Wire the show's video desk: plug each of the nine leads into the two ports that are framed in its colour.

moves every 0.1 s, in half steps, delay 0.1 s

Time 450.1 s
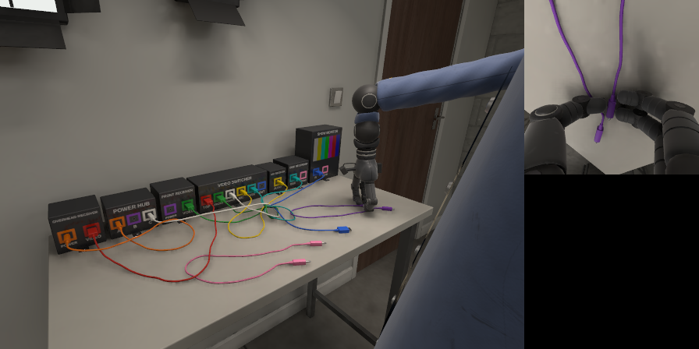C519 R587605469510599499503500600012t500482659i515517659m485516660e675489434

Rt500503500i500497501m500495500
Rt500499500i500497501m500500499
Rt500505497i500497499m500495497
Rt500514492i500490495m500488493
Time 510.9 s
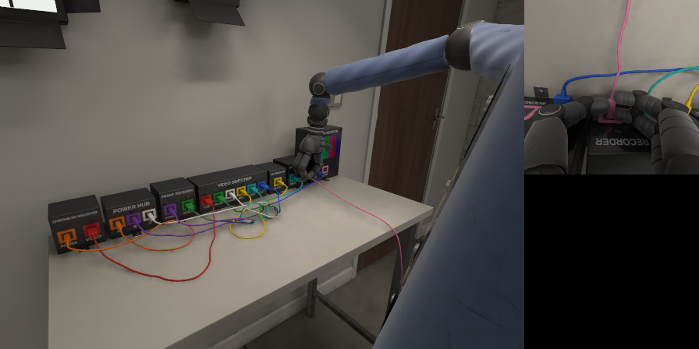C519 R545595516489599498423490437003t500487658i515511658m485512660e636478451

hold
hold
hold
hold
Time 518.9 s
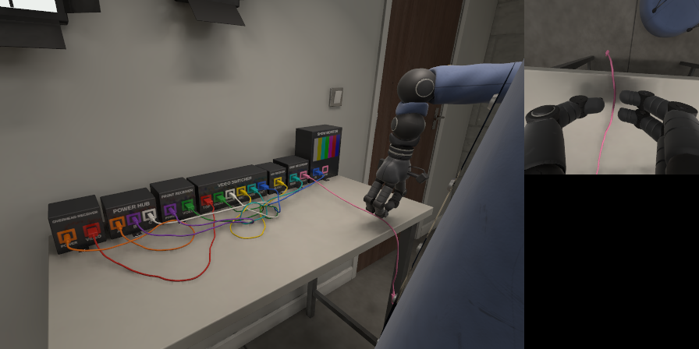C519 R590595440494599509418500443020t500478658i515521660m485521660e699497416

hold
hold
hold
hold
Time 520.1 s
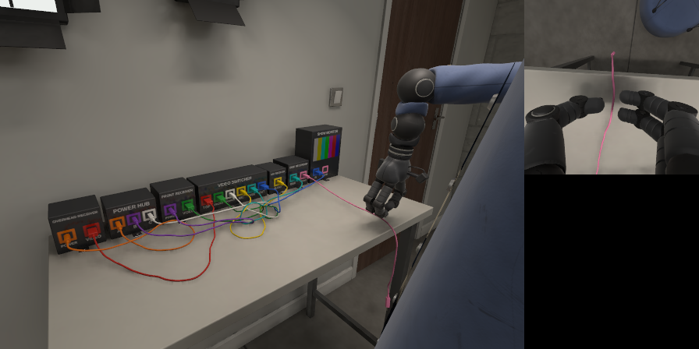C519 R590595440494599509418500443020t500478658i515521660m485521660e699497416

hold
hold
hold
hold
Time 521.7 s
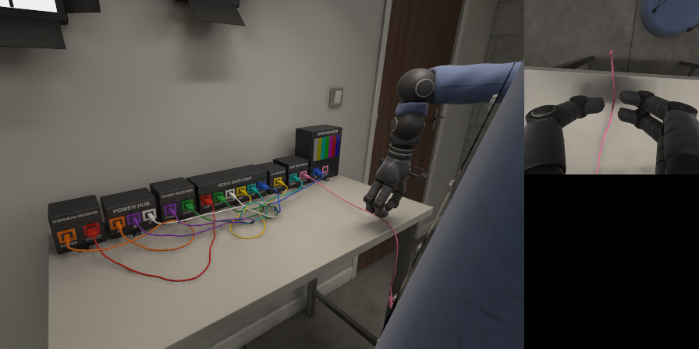C519 R590595440494599509418500443020t500478658i515521660m485521660e699497416

hold
hold
hold
hold
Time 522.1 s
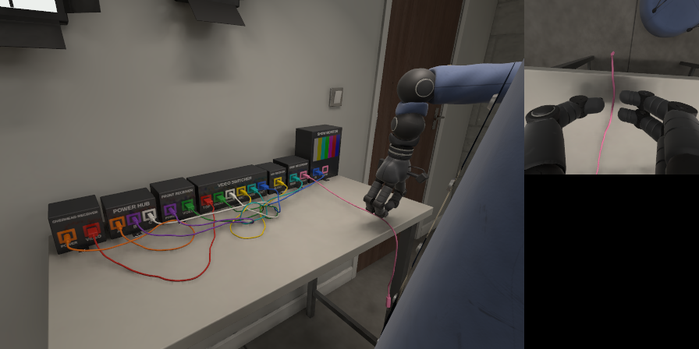C519 R590595440494599509418500443020t500478658i515521660m485521660e699497416

hold
hold
hold
hold
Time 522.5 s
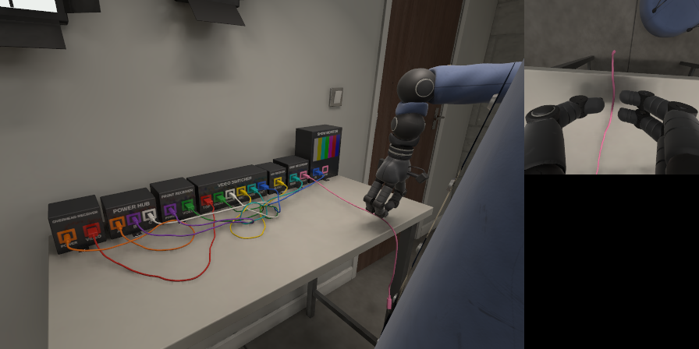C519 R590595440494599509418500443020t500478658i515521660m485521660e699497416

hold
hold
hold
hold
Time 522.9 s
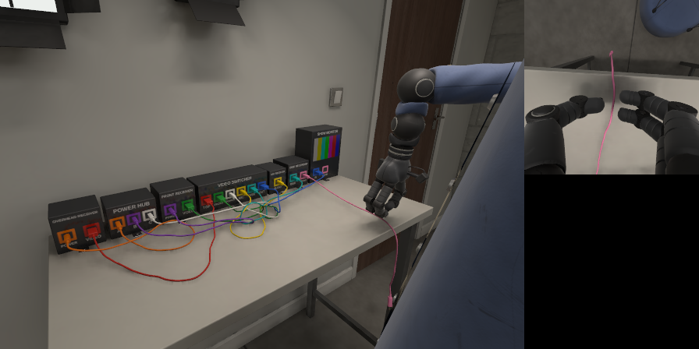C519 R590595440494599509418500443020t500478658i515521660m485521660e699497416

hold
hold
hold
hold
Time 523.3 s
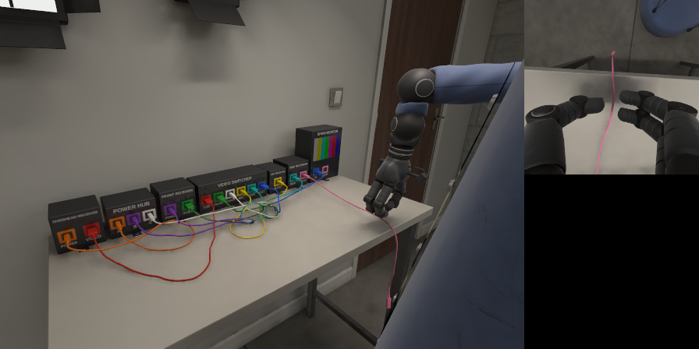C519 R590595440494599509418500443020t500478658i515521660m485521660e699497416

hold
hold
hold
hold
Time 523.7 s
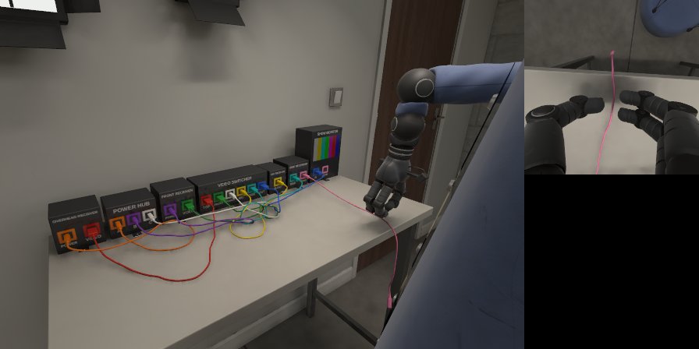C519 R590595440494599509418500443020t500478658i515521660m485521660e699497416

hold
R498514496
R498530496
R498538496
R498538496
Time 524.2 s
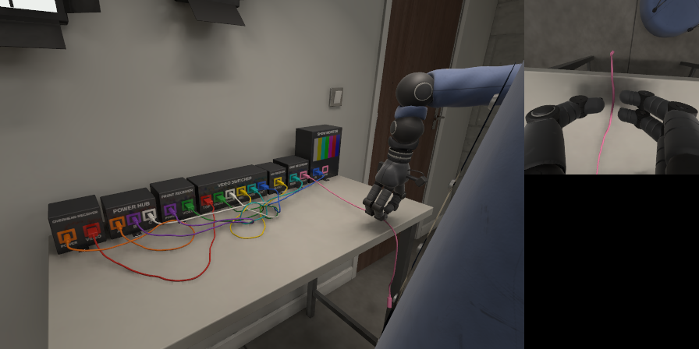C519 R589598439494599509418500443020t500478658i515521660m485521660e698497416

R500530497
R500520497
R500508497
hold
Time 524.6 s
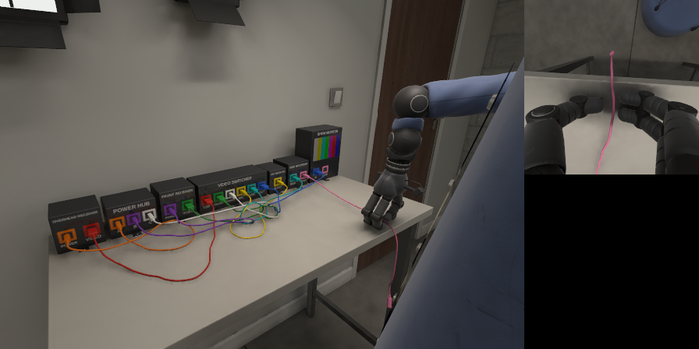C519 R589605439494599509418500443020t500478658i515520659m485521660e697498417

Rt500504500i500498502m500496500
Ri500497502m500495500
Rt500504500m500495500
Rt500503501i500497502m500495500
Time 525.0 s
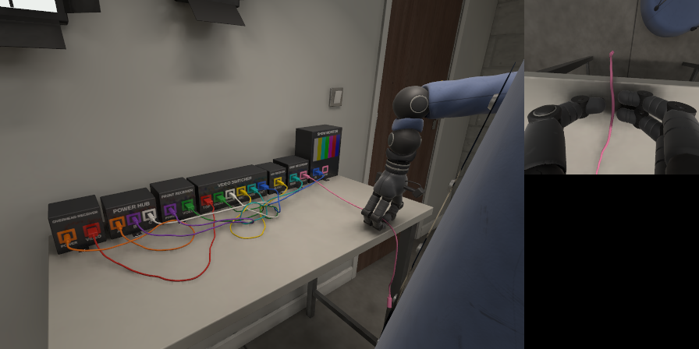C519 R589605439494599508418500443014t500481658i515518658m485518660e697498417

Rt500503501i500497502m500495500
Rt500503500i500497502m500495500
Rt500503500i500497502m500495500
Rt500504500i500497501m500495500
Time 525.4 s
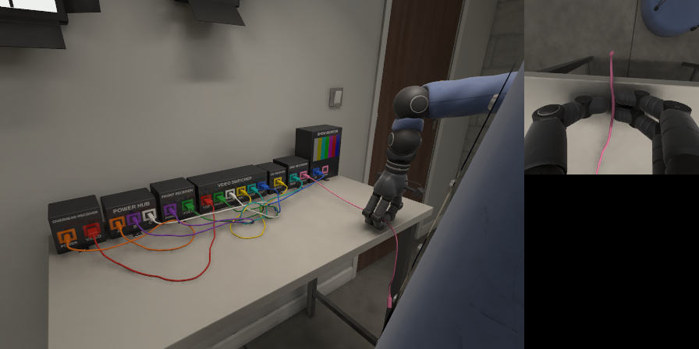C519 R589605439494599508418500443005t500485658i515513659m485512660e697498417

Ri500497502m500496500
Rt500504501i500497502m500495500
Rt500504501i500497502m500495500
Rt500504500i500497501
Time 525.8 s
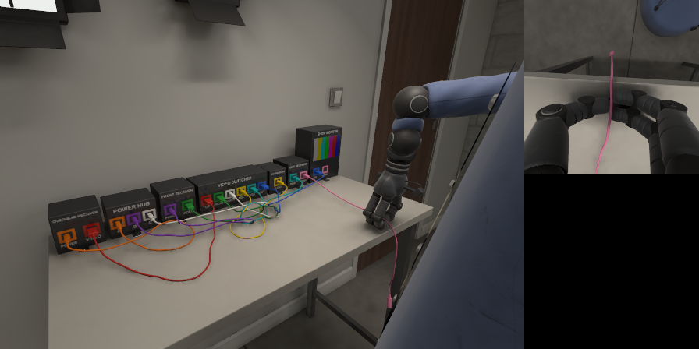C519 R589605439494599508418500443000t500489658i515509659m485507660e697498417

Rt500504500i500496501
Rt500504500
Rt500504500i500497501
Rt500501500i500500501
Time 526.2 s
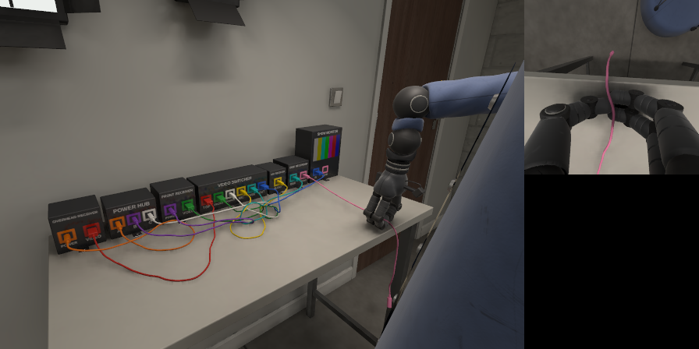C519 R589605439494599508418500443000t500493659i515506659m485505661e697498417

Rt500501498i500499500m500496498
Rt500504497i500498499m500494497
Rt500506496i500496499m500493496
hold
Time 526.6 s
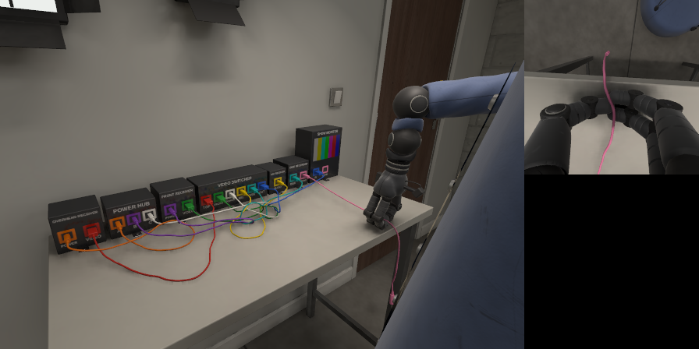C519 R589605439494599508418500443000t500493658i515505658m485504661e697498417

Rt500505497
Ri500498500
hold
hold
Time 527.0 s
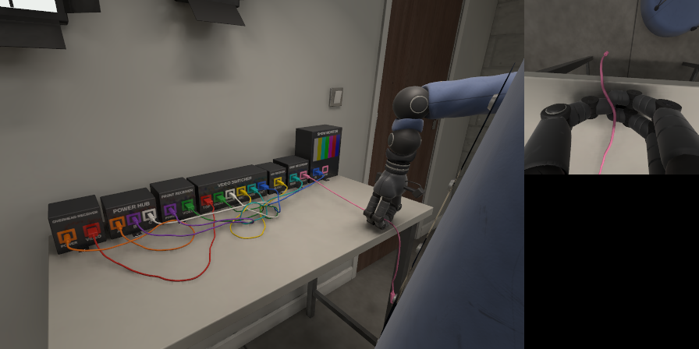C519 R589605439494599508418500443000t500494658i515504658m485503660e697498417

hold
hold
R499478504
R498454516
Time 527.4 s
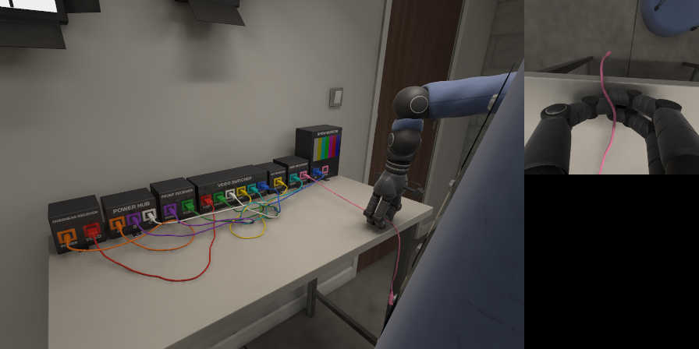C519 R589605439494599508418500443000t500494658i515504658m485503660e697498417

R496430525
R493420528e501484498
R493430522m500495497e500478500
R495450516e500478500
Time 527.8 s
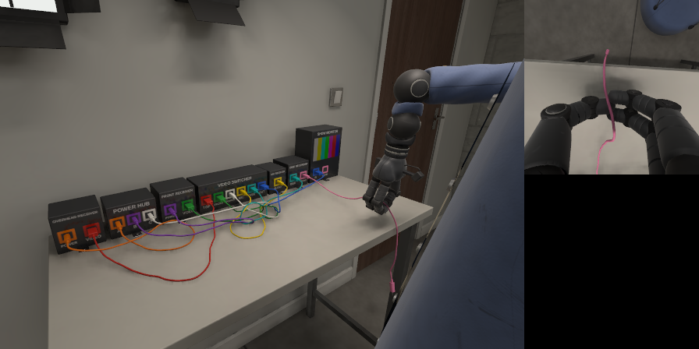C519 R589593444494599509418500443000t500494658i515504658m485503660e698496417

R497462513e497482500
R497462513t500504498i500499499e501476498
R495458519t500501499i500501500m500497498e497468500
R492446529e490456503
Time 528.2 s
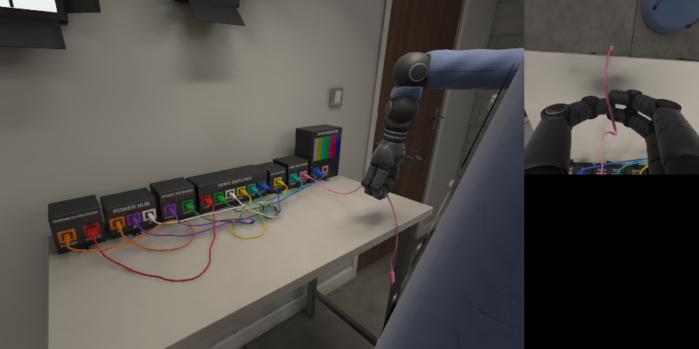C519 R588584448494599509418500443000t500494658i515504659m485503660e696491417

R492438537e490454503
R490436545e486454505
R489436550e481456508
R488440551e480458510
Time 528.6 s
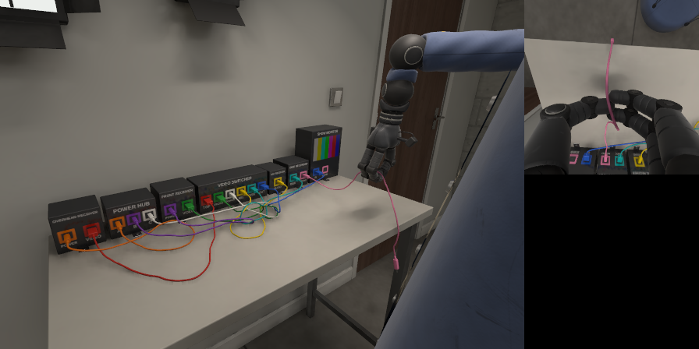C519 R586572456494599509418500443000t500493658i515505659m485503660e693480418

R486442553e477458510
R485444554e476462511
R485444554e473462512
R488444554e474464510
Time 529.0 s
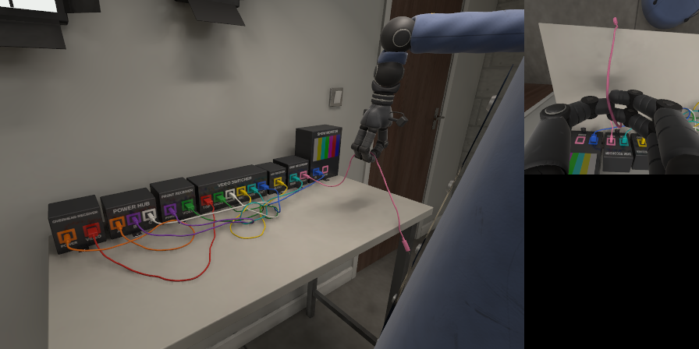C519 R583561468494599508418500443000t500493658i515505659m485503660e688470421

R488444554e475464509
R486444553e473462509
R486444553e469462511
R488446551e467462510
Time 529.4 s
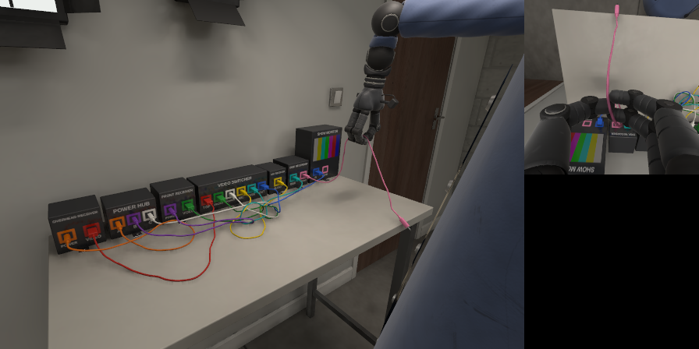C519 R581550480494599508418500443000t500493658i515505659m485503660e681461423

R485444552e464462510
R474444546e457460512
R461448533e452460516
R445464502e455468515
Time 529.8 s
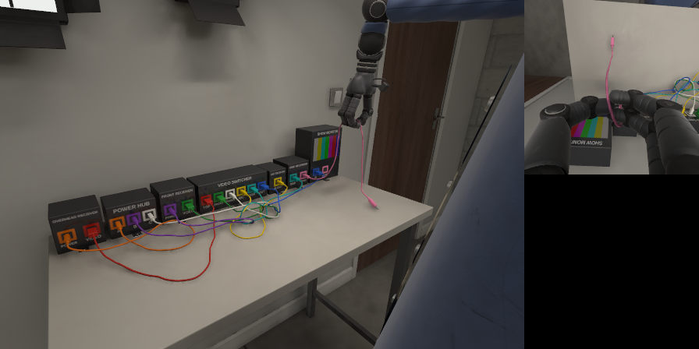C519 R577538492494599508418500443000t500493658i515506659m485503660e673452425

R431482471e459476514
R427496450e466482511
R435504447e473490512
R462504465t500503499i500499500
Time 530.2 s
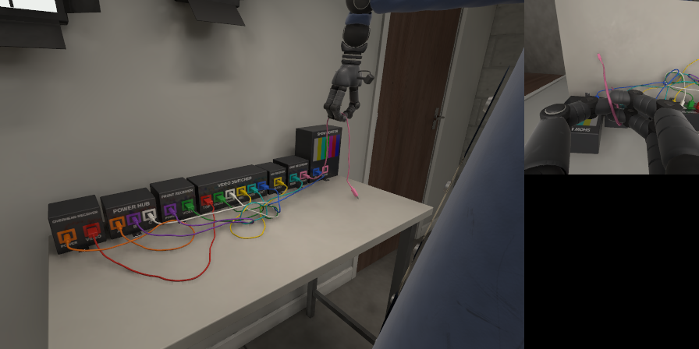C519 R564534488495599509418500443000t500493658i515506659m485503660e663445428

R487500485i500498499m500496498
Rt500504498
Rt500502499i500499500m500497499
hold
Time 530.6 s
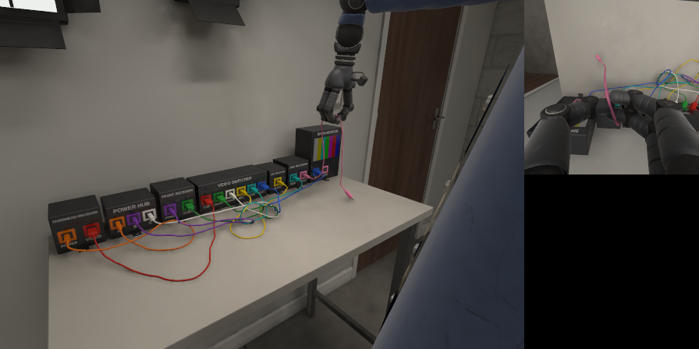C519 R559535484494599509418500443000t500493658i515505659m485503660e661444429

Rm500497498
R492498491
R468504470
R444510448e471492511
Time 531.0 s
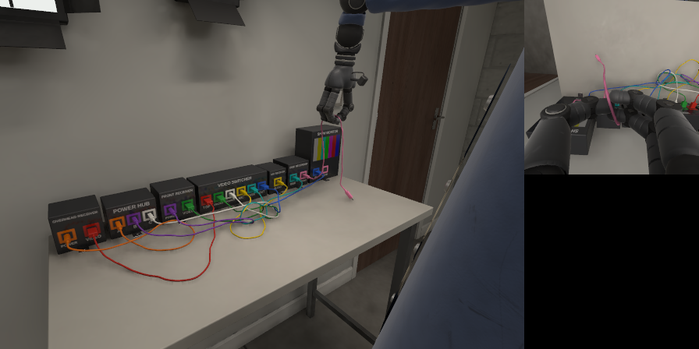C519 R558535484494599509418500443000t500493658i515506659m485503661e661444429

R433516437e465488513
R434520435e465494516
R439530435t500503498i500498499m500496498e468502518
R448540436t500504498e471506518
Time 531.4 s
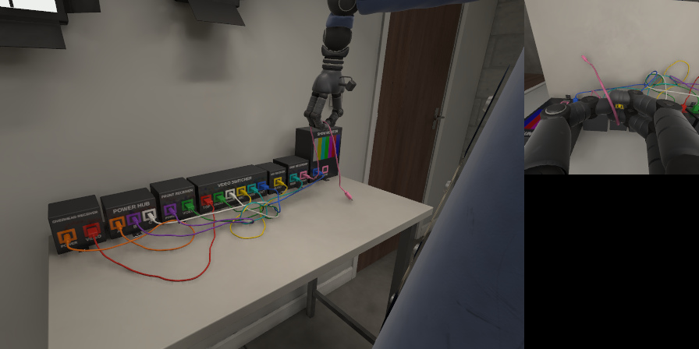C519 R546539472495599509418501443000t500493658i515506659m485503661e653441431

R453548437t500504497i500497498m500495497e470510519
R457554438t500505497e471514521
R464560439i500497498e476520521
R469562443e477524523
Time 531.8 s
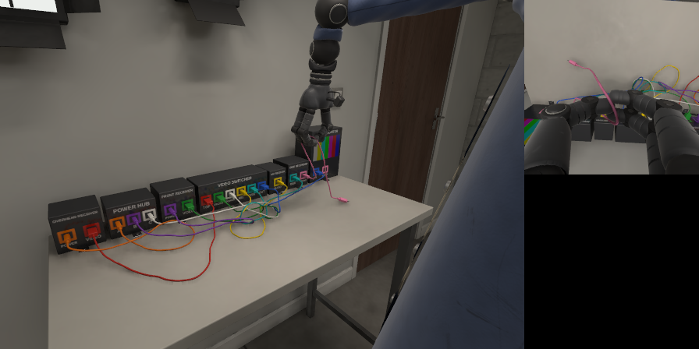C519 R536550460495599509418501443000t500494658i515505659m485503660e645441435

R473566443e474526523
R475566447e474526523
R480566451e474528523
R482566458e474530523
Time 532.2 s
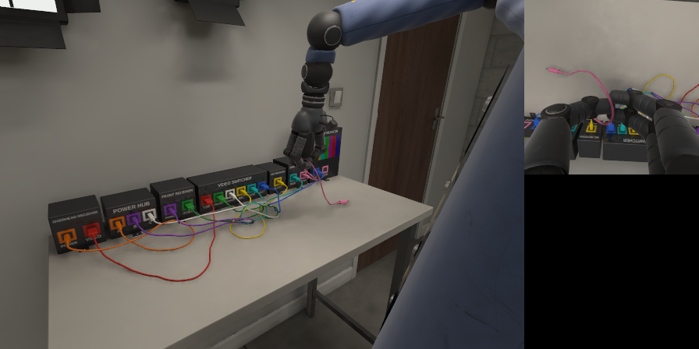C519 R530564448495599509418501443000t500494658i515505659m485503660e637445439

R487568465e482546526
R492566471e494568531
R496564476t500504498i500498499
R498562483t500502499i500499500m500497498
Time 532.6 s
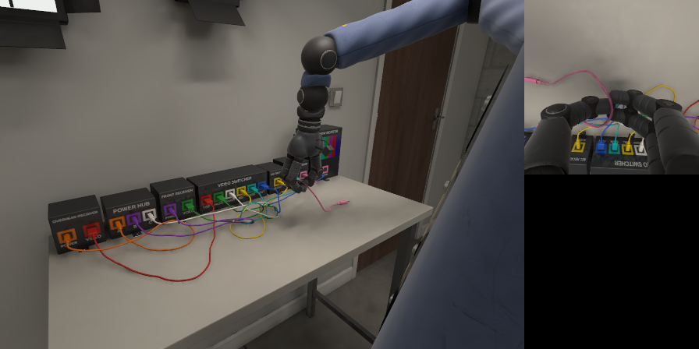C519 R527579441495599509418501443000t500494658i515505659m485503660e631453445

R501558486
R503558487i500500501e504558518
R503558490t500502499e510570520
R503556492i500499499
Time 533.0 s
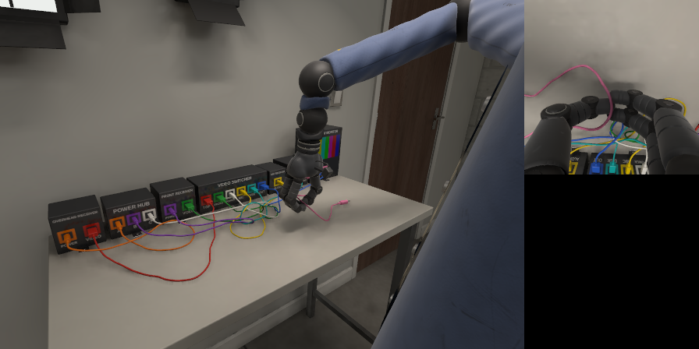C519 R527592438495599509418501443000t500493658i515505659m485503661e629463449

R502546494i500499499
R502536491
R501518493t500498499i500503500m500501499
Rt500492500i500508500m500508499
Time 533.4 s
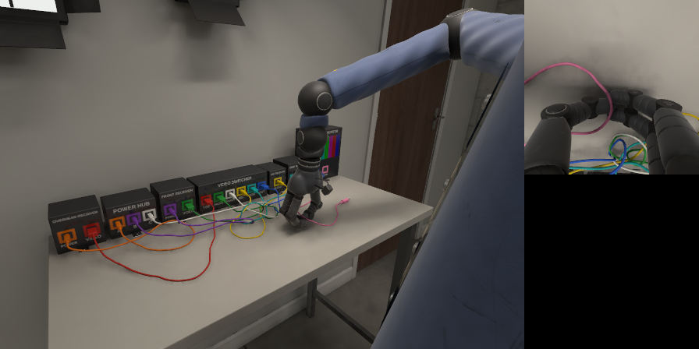C519 R528603437495599509418500443000t500493658i515505659m485503661e628472452

Rt500489501i500510501m500512500
Ri500508501m500511500
hold
Ri500502500m500503500
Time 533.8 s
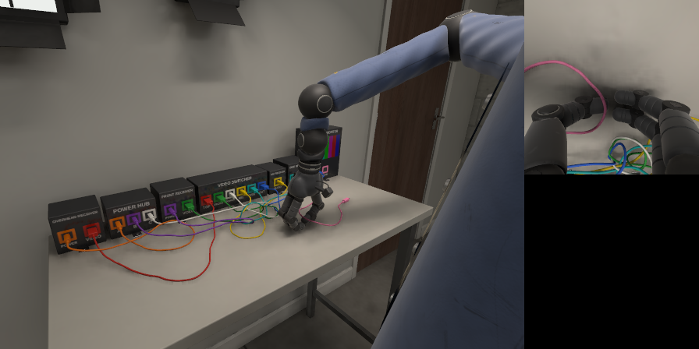C519 R528604437494599509418500443008t500483659i515514660m485514660e628473452

hold
hold
hold
R503496500t500498500i500503500m500503500
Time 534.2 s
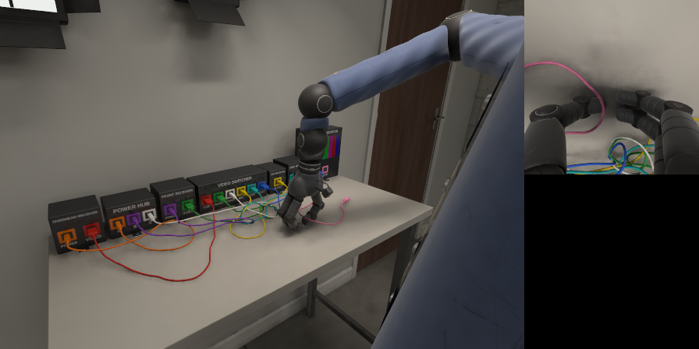C519 R528604437494599509418500443012t500482659i515516660m485516660e628473452

R504496501t500496500i500504500m500504500
R506498502t500495500i500505500m500505500
R506498502m500503500
R506498502t500495500i500505500m500505500
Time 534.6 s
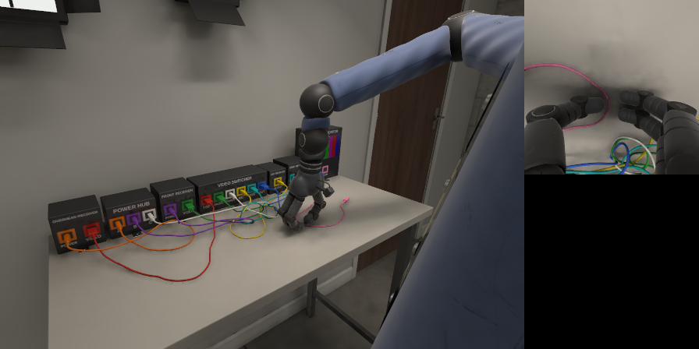C519 R529604438494599509418500443020t500478659i515521660m485521660e629473452

R504496501t500497500i500503500m500503500
R504496501t500494500i500506500m500506500
R506496502t500497500i500503500m500503500
R506498502t500493500i500507500m500507500
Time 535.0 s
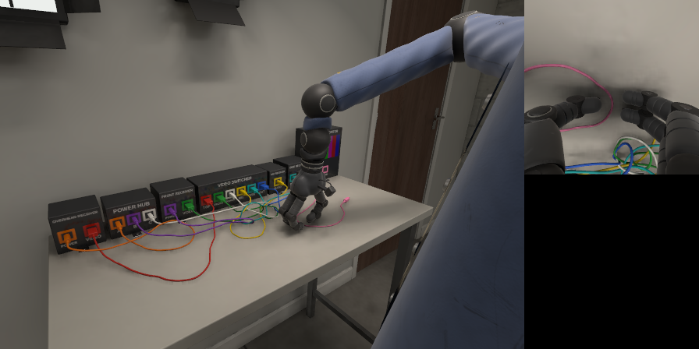C519 R530604439494599509418500443031t500472659i515526660m485526660e631473451

R506494502t500495500m500505500
R503476500
R501452498e520480490
R500434497e523470487
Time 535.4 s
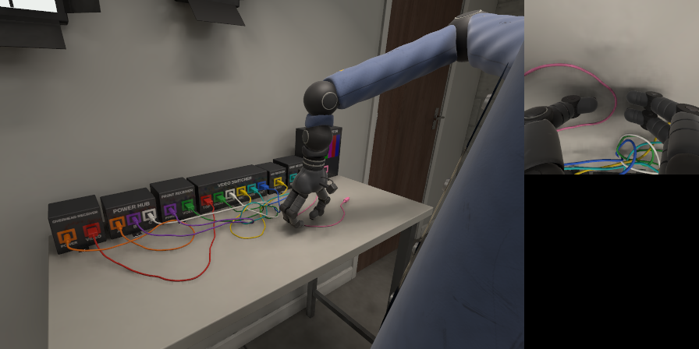C519 R531601440494599509418500443041t500467659i515531660m485531660e633473451

R506426502500506500500t500507500i500495500m500496500e526466483
R531436522500524500500t500508500i500489500m500490500e547478479
R558450543500542500500t500506500i500495500m500495500e571494474
R580472560500556500500i500495500m500495500e582512473
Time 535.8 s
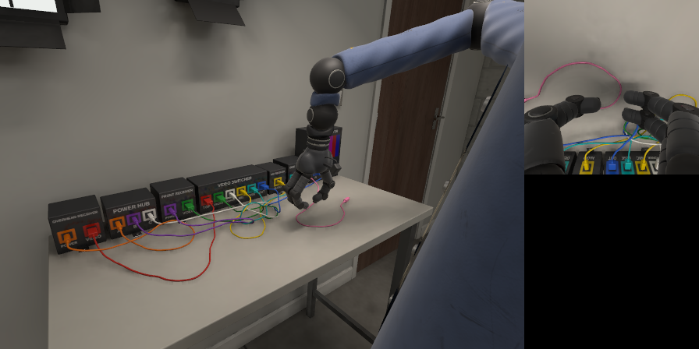C519 R536587443495599510412500453029t500474659i515525660m485525660e639466447

R589488568498564499500t500501500i500497500m500496500e582524473
R591494569498568499500t500502500e577528474
R591496569501568498500t500498500i500499500m500499500e572528473
R590498570501566498500t500501499i500497499m500498499e564528474
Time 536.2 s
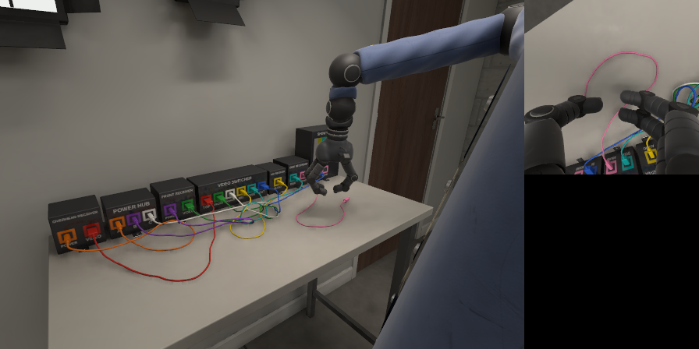C519 R554585458499600510400499497023t500475659i515522660m485521660e656470441

R587504568501564498500t500502500i500499500m500499500e554528476
R579516562501556498500t500502499i500498499m500498499e542528482
R563526552501544498500t500502500i500501500m500501500
R542528538501530498500m500501500
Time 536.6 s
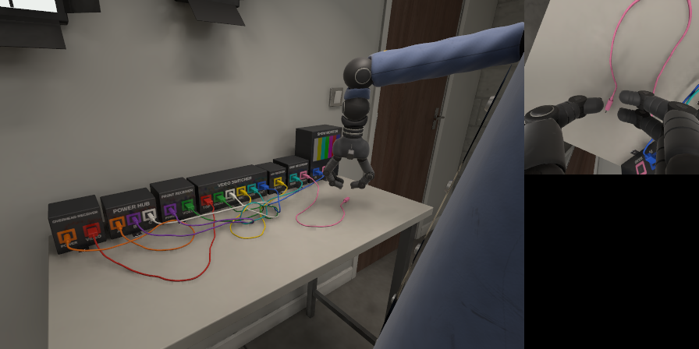C519 R572587472503600509408499539021t500477658i515520660m485520660e668475436

R524524524501518498500
R511510511502508497500
hold
R498496496503500500500
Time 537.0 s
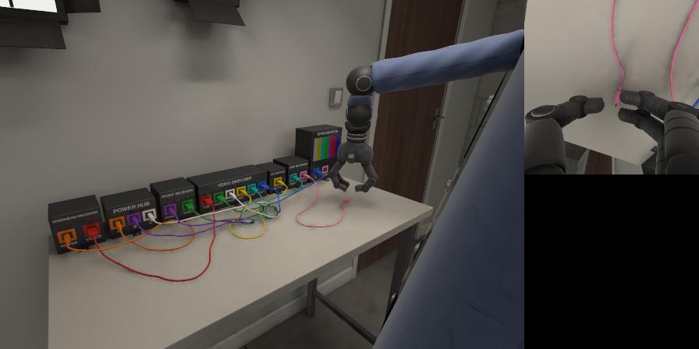C519 R577592477505599509413500550021t500478658i515521660m485521660e671478436

R498498496
hold
R498500499500502500500t500499500
R496510502500506500500
